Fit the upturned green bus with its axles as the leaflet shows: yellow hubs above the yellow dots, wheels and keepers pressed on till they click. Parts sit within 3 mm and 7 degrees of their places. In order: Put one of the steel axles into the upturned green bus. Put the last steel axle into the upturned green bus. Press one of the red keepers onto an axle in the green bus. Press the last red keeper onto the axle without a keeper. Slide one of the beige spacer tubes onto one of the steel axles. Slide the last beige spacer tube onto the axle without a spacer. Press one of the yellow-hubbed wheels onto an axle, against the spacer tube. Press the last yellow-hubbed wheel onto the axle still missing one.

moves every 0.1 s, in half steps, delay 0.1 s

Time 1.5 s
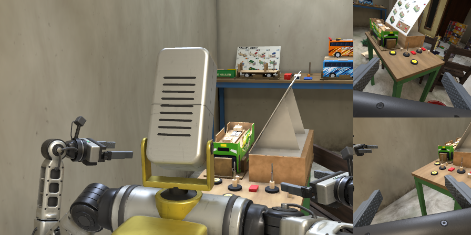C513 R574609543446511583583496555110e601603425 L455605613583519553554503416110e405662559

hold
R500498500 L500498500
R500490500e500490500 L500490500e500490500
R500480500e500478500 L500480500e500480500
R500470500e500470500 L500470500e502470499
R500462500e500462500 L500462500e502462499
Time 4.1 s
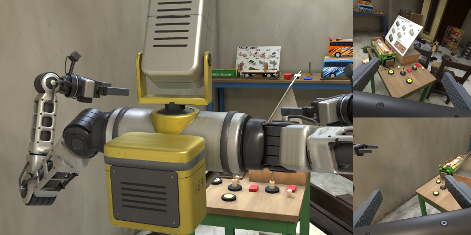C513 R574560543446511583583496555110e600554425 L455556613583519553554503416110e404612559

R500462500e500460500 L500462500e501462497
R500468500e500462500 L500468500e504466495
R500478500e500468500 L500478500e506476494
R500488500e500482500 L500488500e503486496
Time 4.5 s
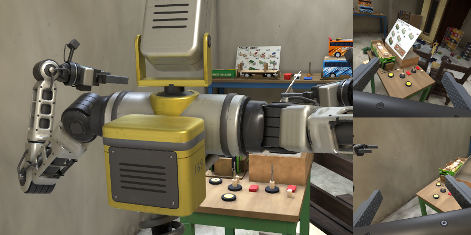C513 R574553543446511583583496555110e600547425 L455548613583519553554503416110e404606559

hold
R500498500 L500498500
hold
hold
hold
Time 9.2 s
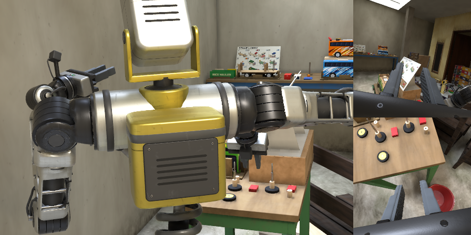C513 R549619605518582555595500469028e610566549 L449539586568477570573507432031e420619526

B501500580
B501500579
B501500577
B501500575
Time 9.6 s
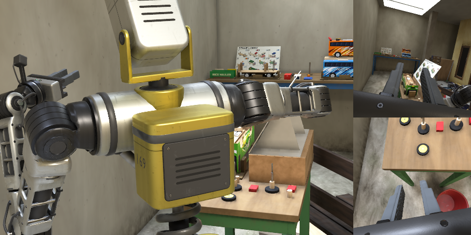C513 R515619616502582558600500497028e586566583 L424539570546477586589507454031e412619502

B501500572
B501500567
B501500562
B501500557
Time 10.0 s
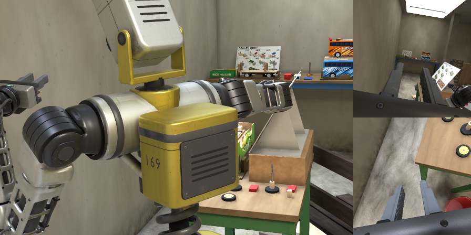C513 R491619618491582557599500516028e569566597 L410539556529477593596507472031e411619488

B500500552
R502500499 B500500546
B500500538
R501500502 L501500502 B501500531
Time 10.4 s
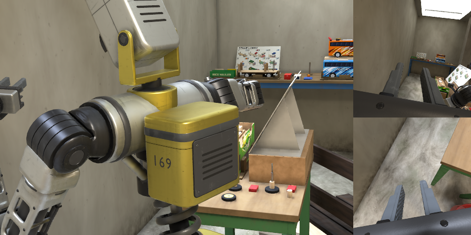C513 R470619616482582555595500532028e548566609 L400539541513477597599507488031e413619473

R501500502 B501500524
B500500516
R503500501 L501500502 B500500508
B502500501
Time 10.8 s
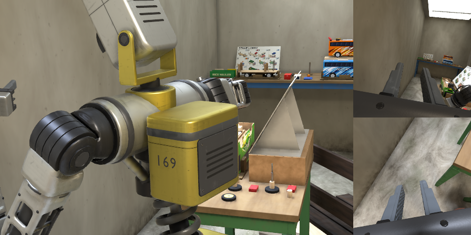C513 R463619615479582554593500537028e541566612 L398539536508477597600507494031e414619469

R500500500 B509500495
B519500489
B529500483
B538500478
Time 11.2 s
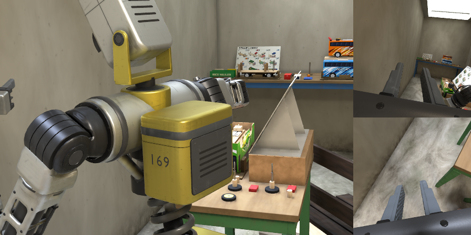C513 R461619620480582554594500534028e539566615 L393539544511477597599507491031e407619476

R501500502 L499500503 B546499474
B553498471
B558498467
B562498464
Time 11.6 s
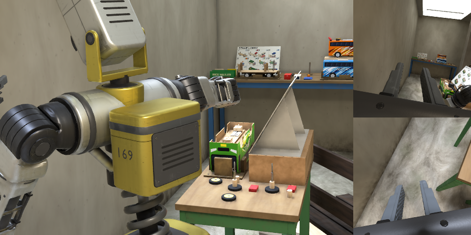C513 R456619638485582556597500526028e533566625 L381539568519477595598507482031e388619499

B565498463
B566498462
B566498462
B564498463
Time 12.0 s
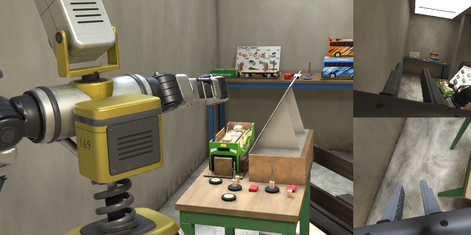C513 R451619660492582557599500514028e526566639 L368539600530477593595507470031e368619530

B561498465
B556498468
B550498471
B543499475
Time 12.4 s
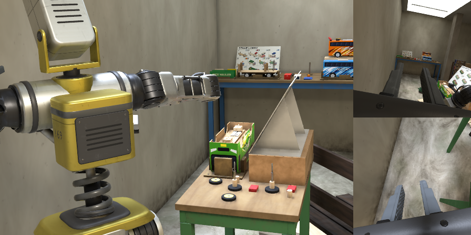C513 R449619680498582558600500504028e522566651 L361539629540477589592507461031e353619559

B535499480
B526500485
R499500498 B517500491
B507500496
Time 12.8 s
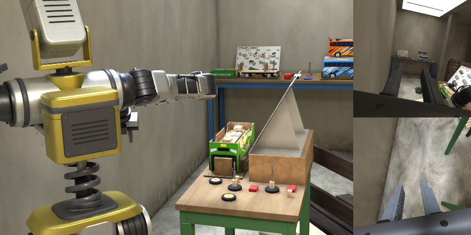C513 R449619690501582558600500499028e520566658 L358539643544477587590507456031e347619574

B506500494
B513500483
B525499470
R500502504498502501500 B536499457
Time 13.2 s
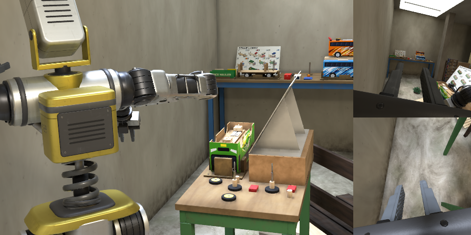C513 R452619694504582558600500494028e522566658 L360539651548477585587507452031e345619583

B545498447
R501500502 L501500502500502500500 B552497439
R501502502 B557496432
R503502501 L502502504 B560496428
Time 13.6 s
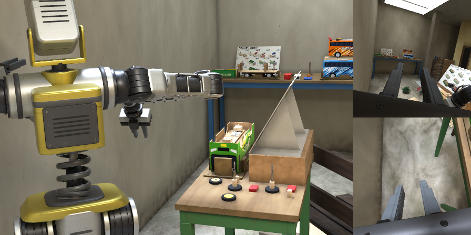C513 R467619708514582556597500475028e528566660 L368539683564477574577507436031e341619619

B561496426
B560496427
B557496430
B553497436
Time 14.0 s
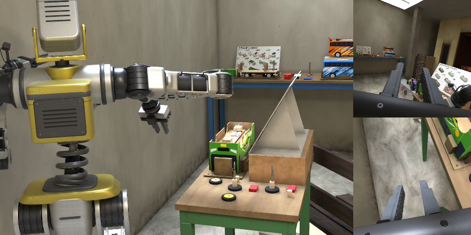C513 R485619719525582551590500456028e535565659 L383539715577477559562507422031e343619652

B547497444
B539498453
R500500500 B529499464
L498498496 B519500477
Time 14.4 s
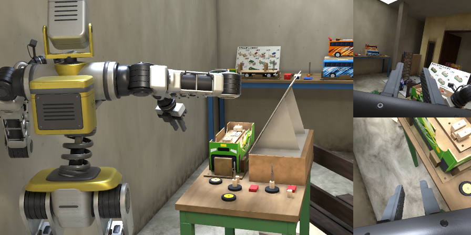C513 R503619726534582546581500441028e542565658 L402539740586477545547507412031e353619690

R497498499 B508500490
R496498500 L496498497 B504500497
B508500498
B517500495
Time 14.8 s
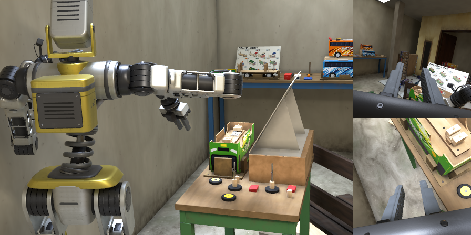C513 R504619727535582546579500439028e543566659 L404539742587477543546507411031e354619694

R502502504 B526500491
B533500488
B539499486
B546499485
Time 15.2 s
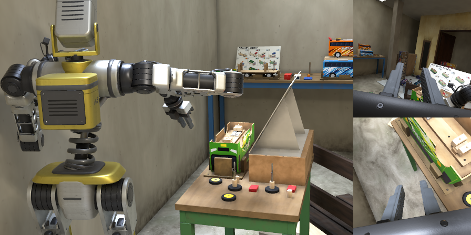C513 R509619736536582545578500437028e544566666 L408539755588477541543507410031e356619705

B552499483
B556499481
B560499479
L502500499 B563499478
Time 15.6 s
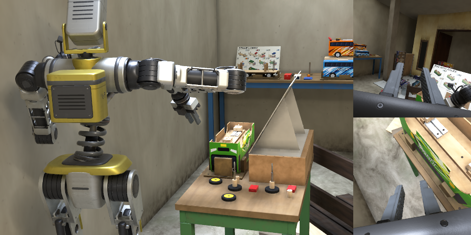C513 R519619757539582542573500432028e550566686 L420539782591477535537507407031e365619738

B566499477
B568499477
B569498476
B570498476
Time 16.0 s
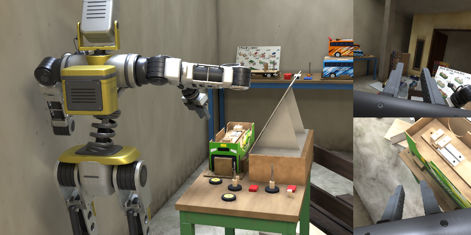C513 R532619779542582539568500427028e558566706 L435539811593477528530507405031e377619771

B569499477
B567499477
B564498478
B561498479
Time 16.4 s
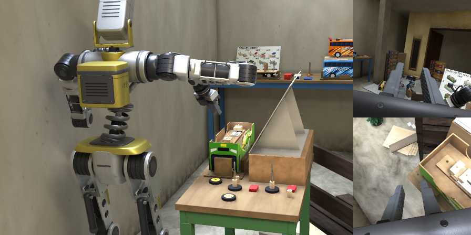C513 R546619800544582536563500422028e567566725 L452539839595477521523507403031e392619804

B557499480
B552500482
L497500499 B547500484
B541499486
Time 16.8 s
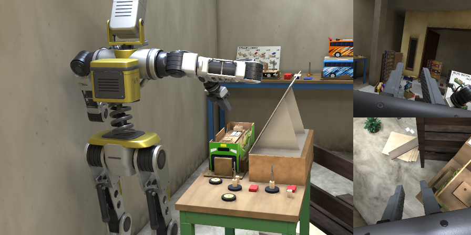C513 R558619816546582533558500419028e575566740 L466539860596477516518507402031e404619828

B534499488
B527500491
B520500493
B512500496
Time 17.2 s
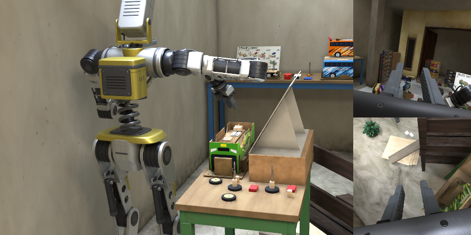C513 R565619824547582532556500417028e580566747 L475539872597477513515507401031e412619841

hold
B500500495
B499500488
B498500479
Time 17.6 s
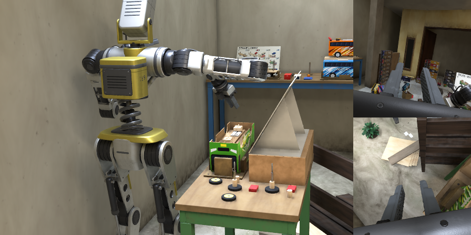C513 R567619823548582531554500416028e580566746 L477539871597477511513507401031e413619843

B497500470
B497500461
R501500497 B497500454
L502500499 B496500447
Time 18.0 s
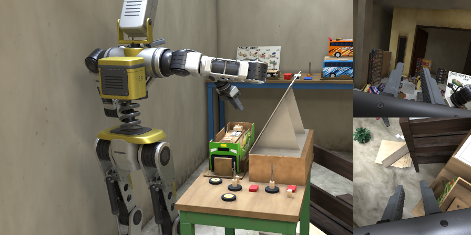C513 R572619808551582525544500410028e575566730 L488539867597477500502507400031e422619845

L502500499 B495501441
B494501436
L500500500 B494500431
B494500426
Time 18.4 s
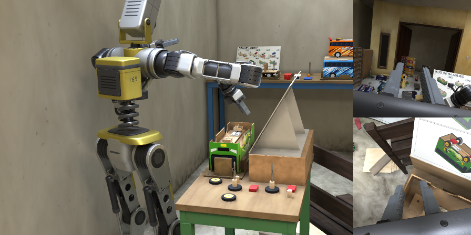C513 R576619781555582515526500403028e564566704 L505539855595477481482507402031e436619847

R501500497 B494501423
B493501422
B493500421
B493500420
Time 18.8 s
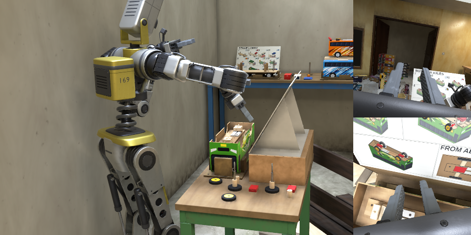C513 R573619748557582501502500400028e543565676 L523539837588477458459507409031e454619846

B493501421
B494501424
B494500427
B494500430
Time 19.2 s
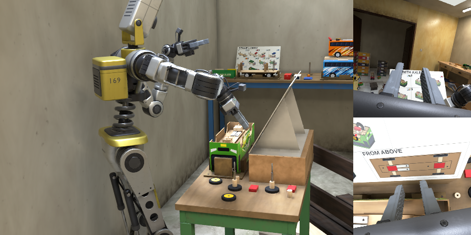C513 R563619717556582488478500402028e517565654 L536539815576477439438507422031e471619841

B494500434
B495500440
R501500502 B496500447
B496501454
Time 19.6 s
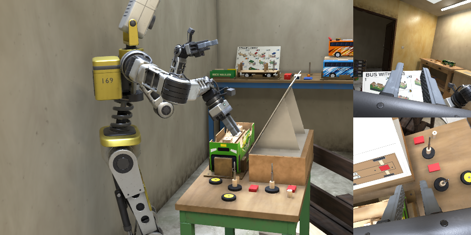C513 R550619695553582477460500408028e493565641 L542539796563477425425507435031e483619834

R501500502 B496501461
B497500469
B498500477
L501500502 B499500486
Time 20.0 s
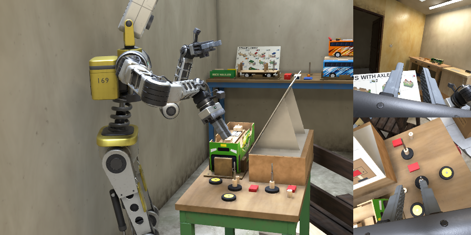C513 R542619684550582472451500413028e479566637 L544539786555477419418507443031e488619829

R502500504
hold
hold
hold
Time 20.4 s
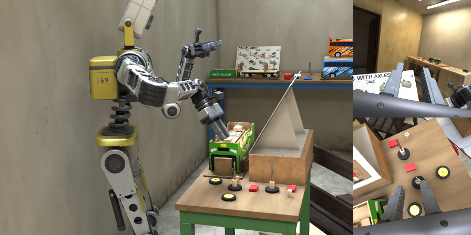C513 R541619684550582472450500413028e479566637 L544539786554477419418507443031e489619829

hold
R491518500
R487542498
R506574486
R528596476
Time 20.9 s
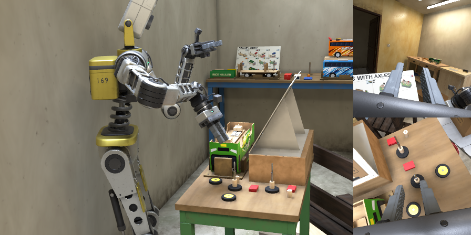C513 R540625683550582472450500413028e478568637 L544539786554477419418507443031e489619829

R536592474
R536570478
R525542487500500500500
R512520493
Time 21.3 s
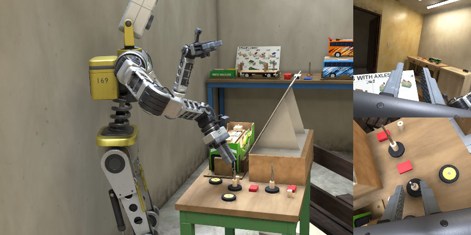C513 R547642678550582471450500414028e480573639 L544539785554477419418507443031e489619829

R504508495
hold
hold
hold
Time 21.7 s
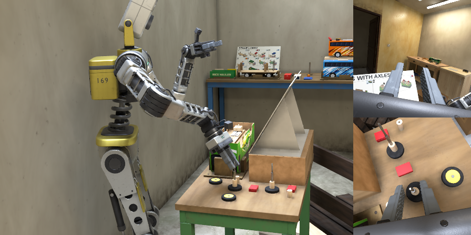C513 R549645677549582471450500414028e481574639 L544539785554477419418507443031e489619829

R500498500500500500472
hold
hold
hold
R500496500
